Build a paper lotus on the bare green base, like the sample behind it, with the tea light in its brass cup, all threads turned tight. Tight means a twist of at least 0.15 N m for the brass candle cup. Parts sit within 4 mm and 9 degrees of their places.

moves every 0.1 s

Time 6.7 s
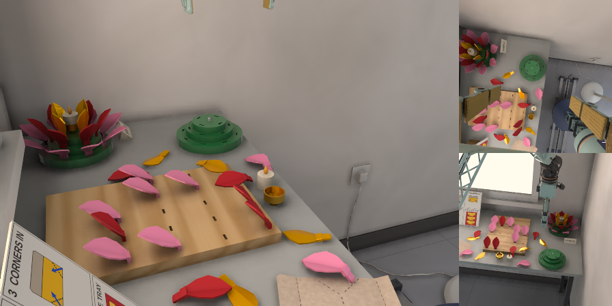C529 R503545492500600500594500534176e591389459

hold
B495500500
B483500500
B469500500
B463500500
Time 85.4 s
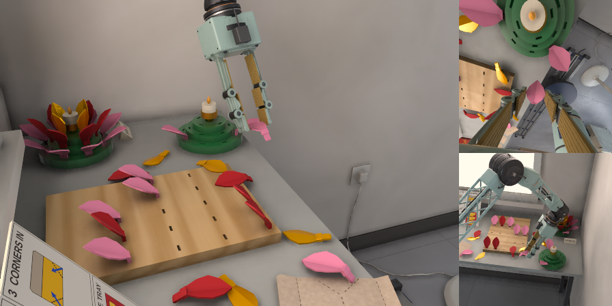C529 R517602478528589465583496556053e569450466

R490465524511508499500
R488475527513510499500
R487487528513511500500
R487496530513511501500
R487499530514510501500
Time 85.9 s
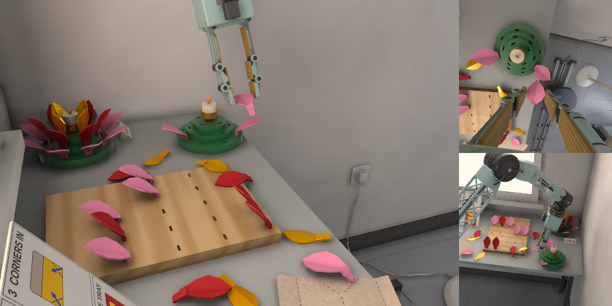C529 R510593494522596481592486536053e575444463

R487501530514511502500
R487501529514511503500
R488500530514511503500
R487500529514511504500
R487502530514511504500
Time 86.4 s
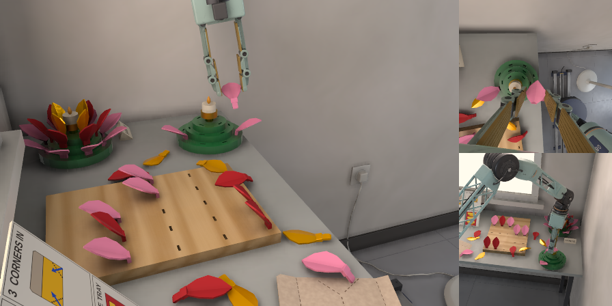C529 R502593510516599500598485512053e575443463

R487501529514511505500
R486501529513511506500
R487501529513511506500
R488508529513511506500
R488516527512510506500
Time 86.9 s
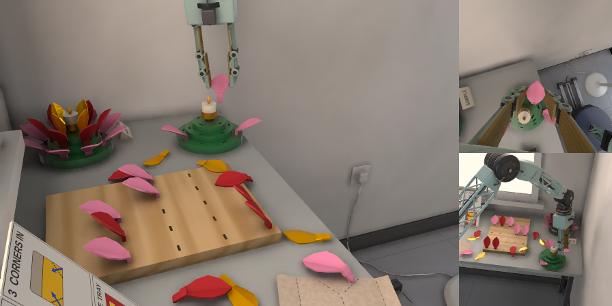C529 R495595526508598519599494487053e574445463

R492527519509507505500
R496535510506504503500
R498531504
R499519501502500501500
R500508500
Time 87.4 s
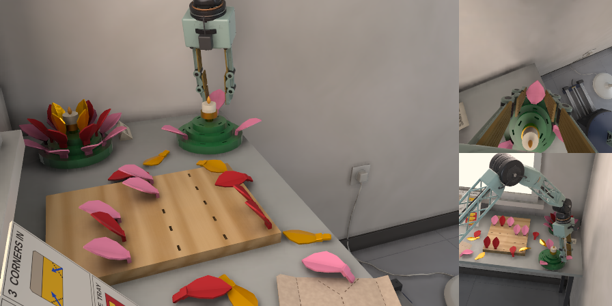C529 R493608530506597525598498481053e568451466

hold
hold
hold
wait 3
R500503499
R500506499
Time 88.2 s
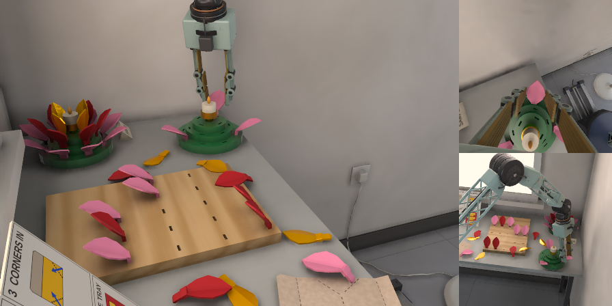C529 R493609530506597525598499481053e568451466

R500507500
R500505501
R500506500
R500508500
R500508500
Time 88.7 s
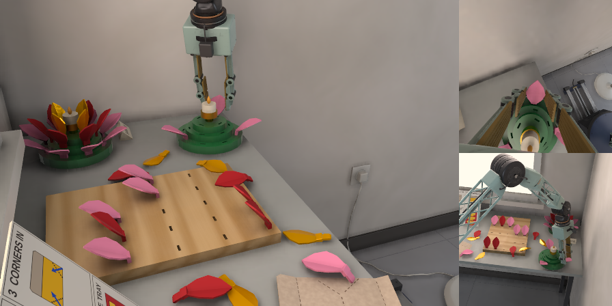C529 R493613530506597525598499481053e567453467

R500506500
R500503500
hold
R500500500
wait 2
R500500500500500500507
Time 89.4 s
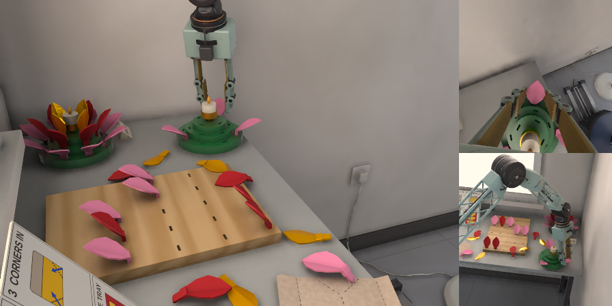C529 R493614530506597525598499481053e566454467

hold
hold
hold
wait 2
R500494498
R499485496
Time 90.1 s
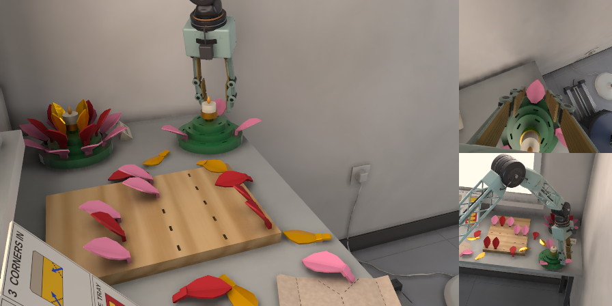C529 R493614530506597525598499481060e567454467

R498471493
R496462489500501501500
R493461479500503502500
R489469469499505502500
R486484458498507503500
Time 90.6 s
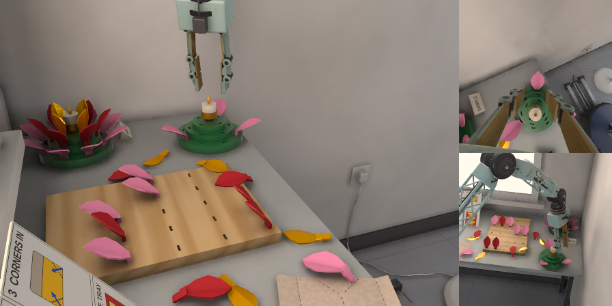C529 R489595518503597525597503476060e573443458

R483495451498508504500
R482501449498509504500
R482501449498509503500
R482500449497508504500
R482500448497508504500
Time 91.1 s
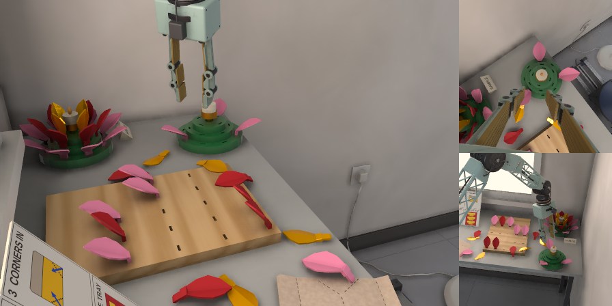C529 R480594490500597522591509461060e570441443

R483500449497508504500
R482501448496508504500
R482501449496508505500
R482500449496508505500
R483500449496508504500
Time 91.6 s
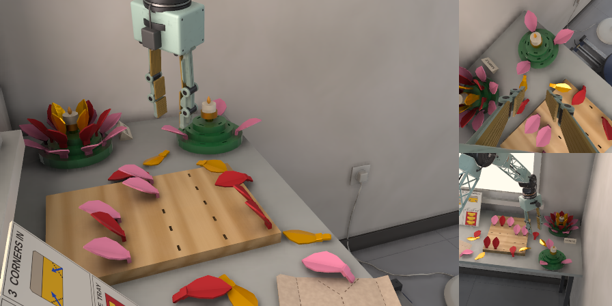C529 R471594461495598519583514446060e567440429

R482501449496508504500
R482501449496508504500
R482500449496508504500
R482501449496508504500
R482504450496508504500
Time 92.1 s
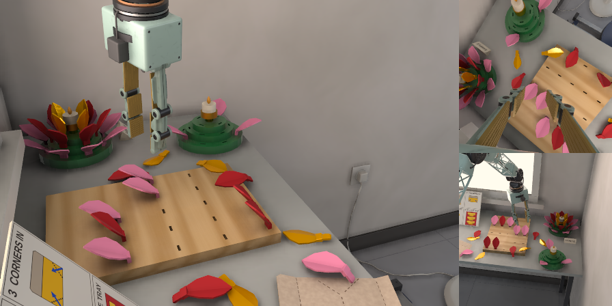C529 R461595432492599515572516433060e564441416

R485513457497507504500
R488523467497505503500
R492524480497503502500
R496517492498502502500
R500508499
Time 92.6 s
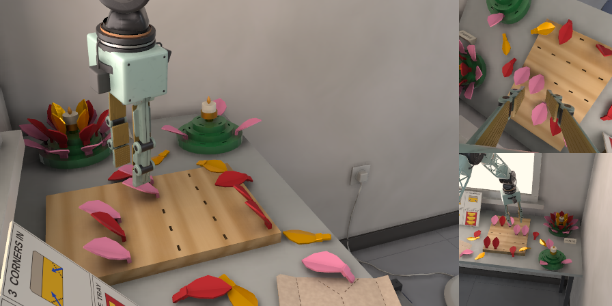C529 R457604420489599514566517427060e558447408

hold
hold
hold
R500501500
hold
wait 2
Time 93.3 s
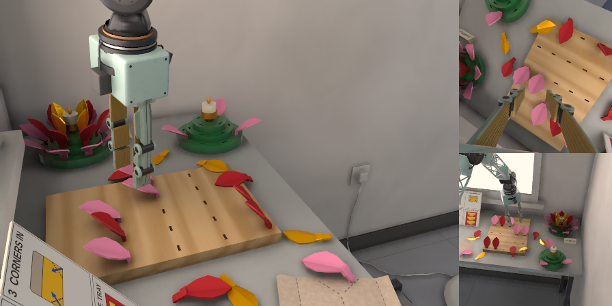C529 R457604420489599513566517427060e558447409

R499504501
R499509501
R498515502
R498517502
R498515502
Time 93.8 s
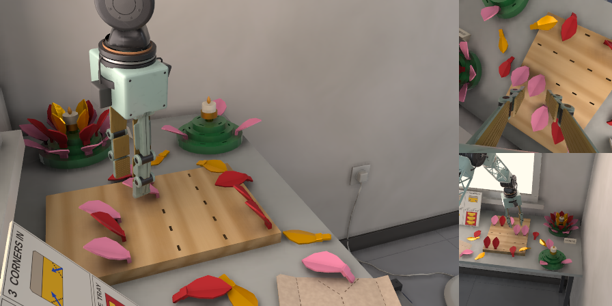C529 R456611420489599513566517427060e555450409

R499510501
hold
hold
hold
R500500500500500500489
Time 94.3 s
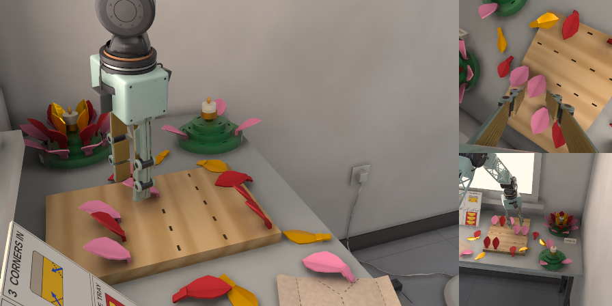C529 R456613421489599513566517427060e554451409

hold
hold
hold
hold
R500496500
R500490500
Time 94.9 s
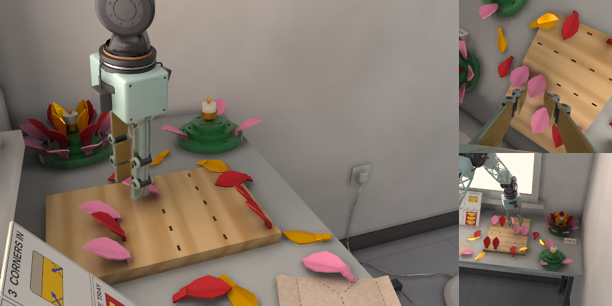C529 R456612421489599513566517427049e554451409

R500484500
R500481500
R500483500
R500486500
R500493500
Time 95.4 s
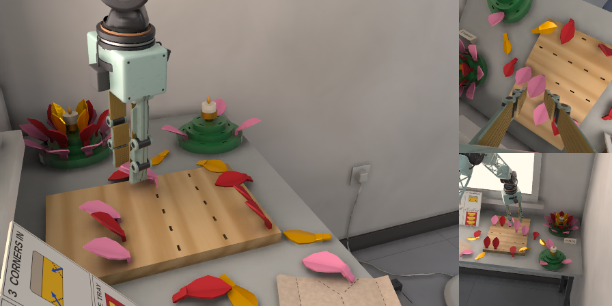C529 R456603421489599513566517427049e558447409

hold
hold
hold
R500493503
R500486508499501500500
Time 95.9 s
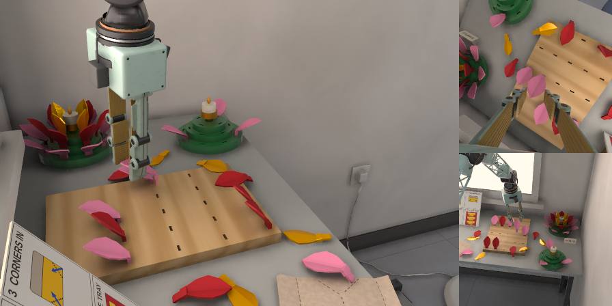C529 R456601422489599513566517427049e559446409

R501482521498504499500
R502485535497507498500
R502491547495508497500
R502497553494509497500
R503501556495510497500
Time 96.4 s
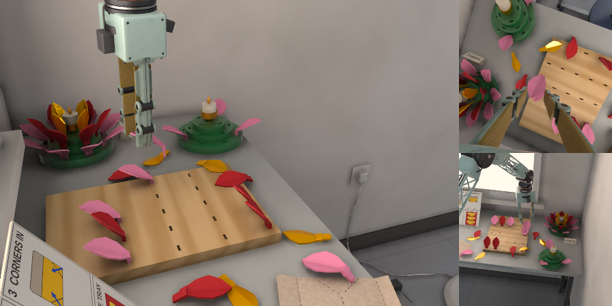C529 R457595444495600506555508417049e560446423

R504501555496510497500
R503500555498510498500
R502501555500510499500
R503500555502510500500
R503501555504510501500
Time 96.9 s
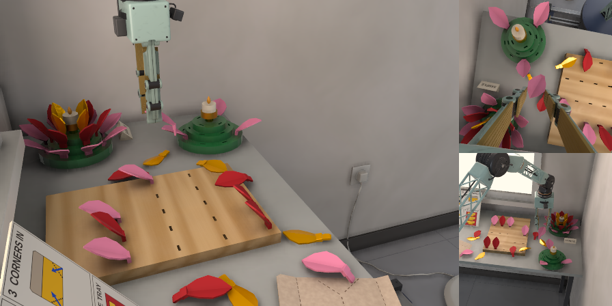C529 R458596475498600503538504408049e558452442

R503500555506510503500
R502500555507510504500
R502500556507510504500
R502502553507509504500
R502513541506507503500
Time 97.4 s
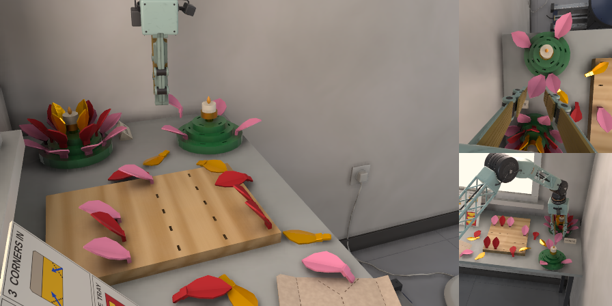C529 R459596505494599512520514403049e560454454

R501524526505505502500
R500526512
R500518503
R499509499
hold
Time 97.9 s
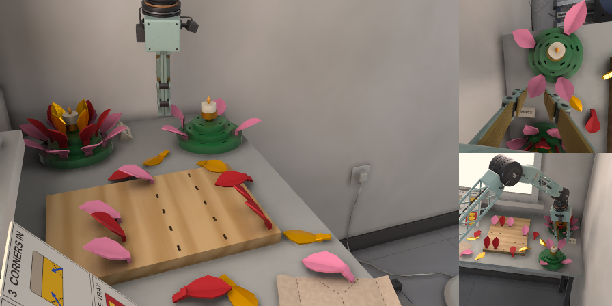C529 R459606510493599516517517403049e557459458

hold
hold
hold
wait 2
R500503499
R500505499
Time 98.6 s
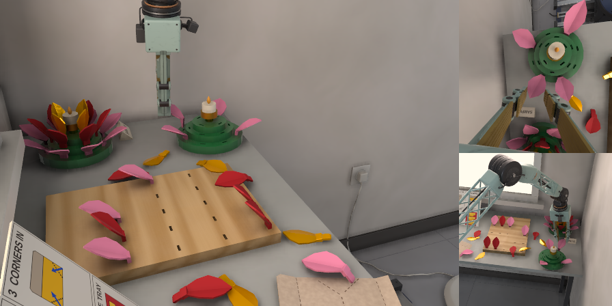C529 R459606509493598516517517403049e557459457

R500506500
R500505500
R500507500
R500508500
R500507500
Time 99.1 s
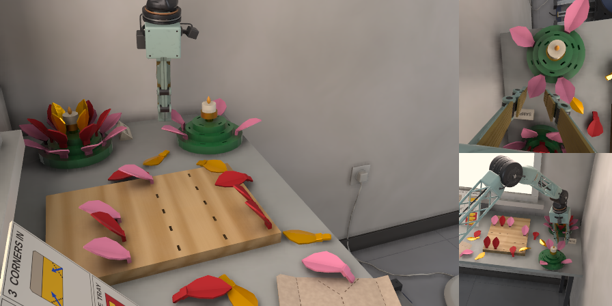C529 R459610509493598516517517403049e556461458

R500505500
R500504500
hold
hold
hold
R500500500500500500507
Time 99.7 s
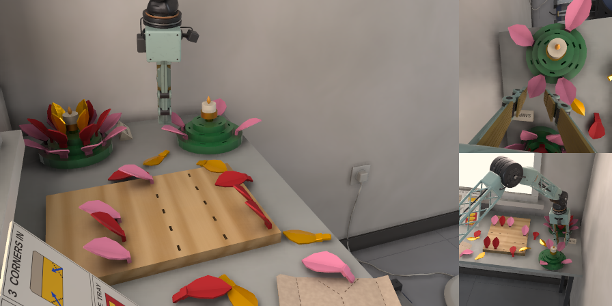C529 R459612509493598516517517403049e555462458

hold
hold
hold
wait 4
R500495499
R501488497
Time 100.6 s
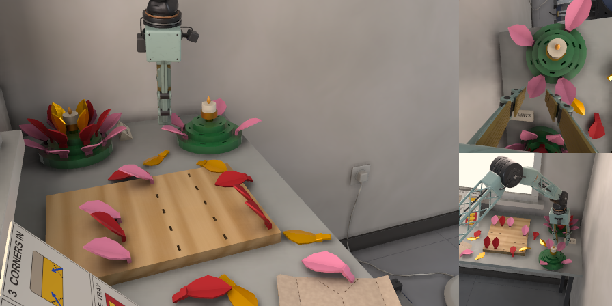C529 R459611509493598516517517403056e556461458

R501478491
R500474483499499500500
R498483469498498499500
R497498457497497497503
R495504450497496497500
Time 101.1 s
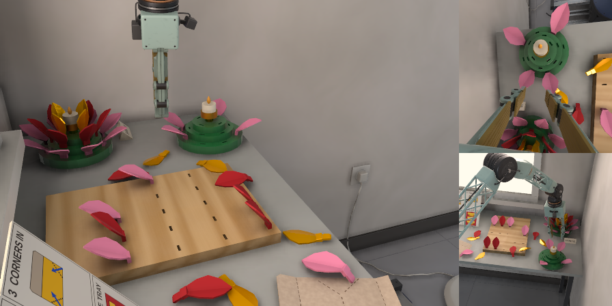C529 R459603496493599514520515403056e558455450

R495503451497496498500
R494502451496496498500
R494504450495496497500
R495504450495496497500
R495503451496496498503
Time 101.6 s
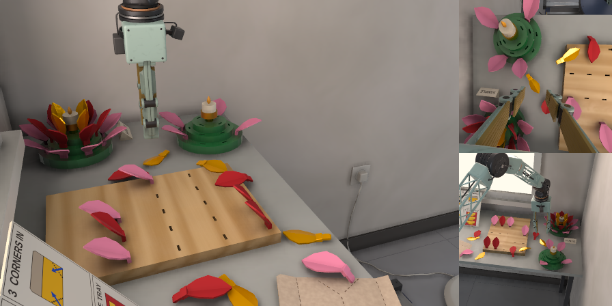C529 R456604468497600508528509404059e555455438

R495503451495496498500
R496503451495496498500
R496504455496496498500
R496503461496496499500
R497502473
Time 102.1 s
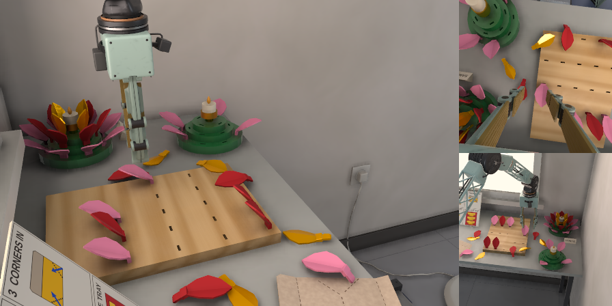C529 R454606443499600503535503406062e552455426

R498501483497499499500
R499500492
hold
hold
hold
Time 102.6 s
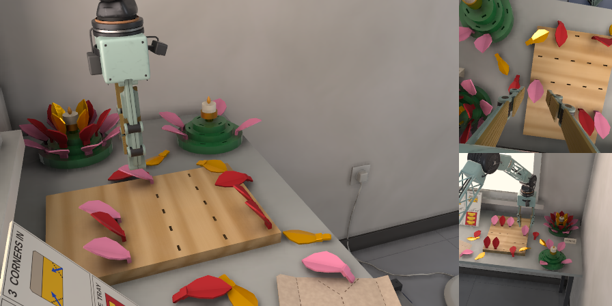C529 R454606439500600501536501407062e551456425

R500500500
hold
hold
R500504500
R500509500
R500516500
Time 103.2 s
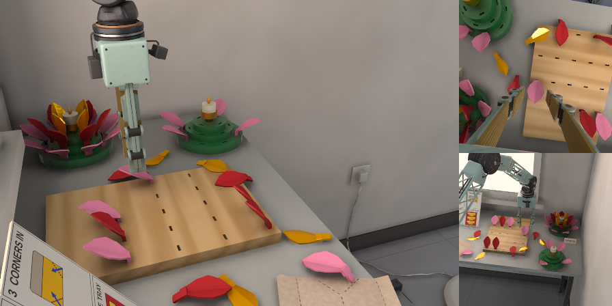C529 R454608439500600500536500407062e550457425

R500519499
R500516499
R500510500
hold
hold
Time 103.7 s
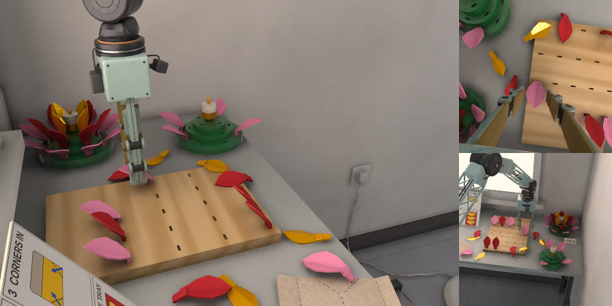C529 R454615439500600500536500407062e548460425

hold
R500500500500500500490
hold
hold
hold
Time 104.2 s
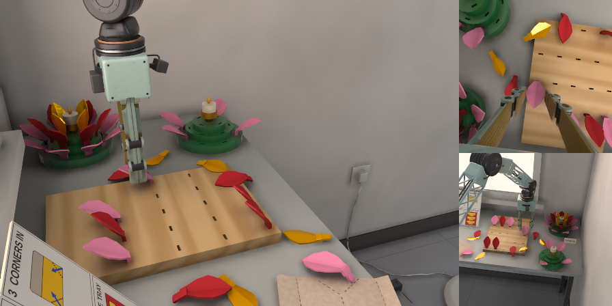C529 R454615439500600500536500407053e548460425

R500498500
R500493500
R500487500
R500482500
R500481500
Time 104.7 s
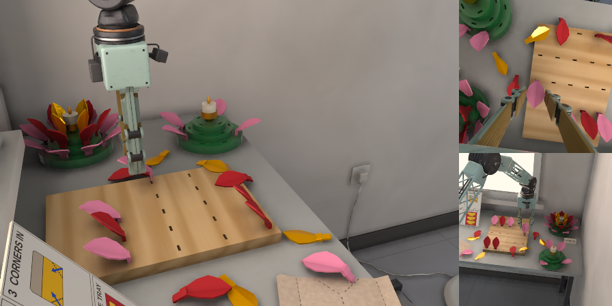C529 R454608439500600500536500407052e550457425

R500484500
R500490500
hold
hold
hold
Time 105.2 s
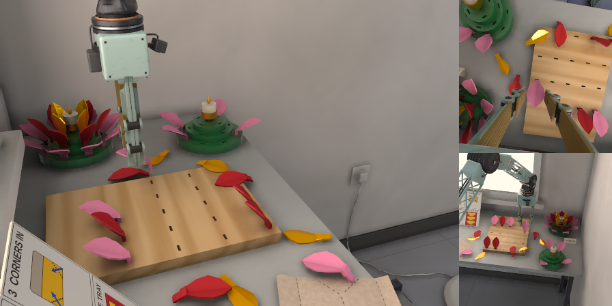C529 R454605438500600500536500407052e551455425

hold
R502499503500497500500
R506499508500494500500
R511499515499490501500
R515499521499486501500
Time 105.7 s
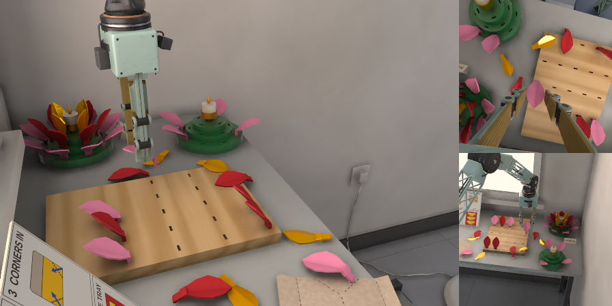C529 R457604443499600500547500412052e553454427

R519499525499483500500
R520499526499482500500
R520498527500482500500
R521498528500482499500
R520499527500482499500
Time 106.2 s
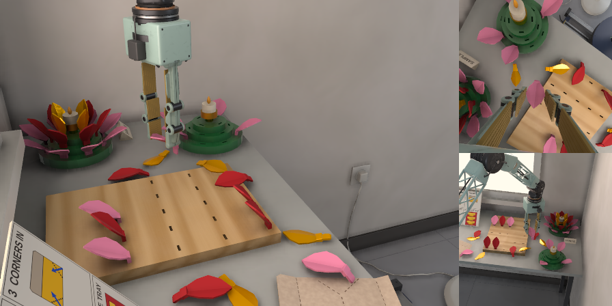C529 R468604458499600498574499433052e560448436

R520499527500481500500
R520498527500481500500
R520499527500482500500
R520499527500482500500
R520499526500482500500
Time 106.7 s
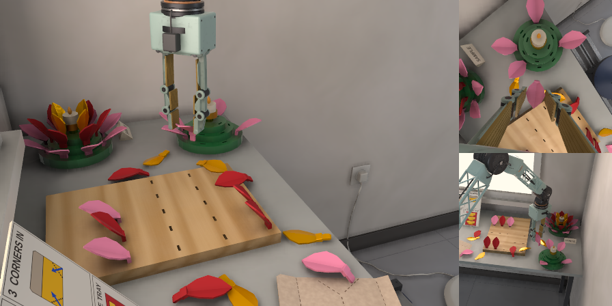C529 R479603473498600497593500464052e566444445

R518502526500483500500
R516506522500485499500
R511511514500491499500
R504514505
R501510501
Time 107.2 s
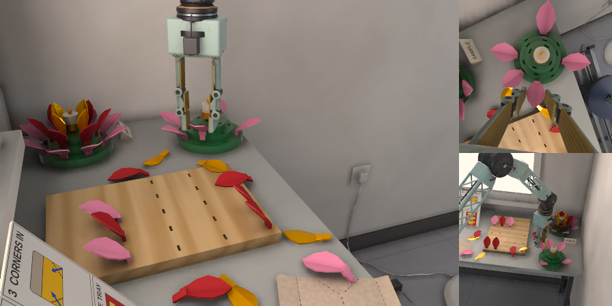C529 R485608481499600495598500482052e568445452

R500503500501500500500
hold
hold
hold
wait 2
R500502500
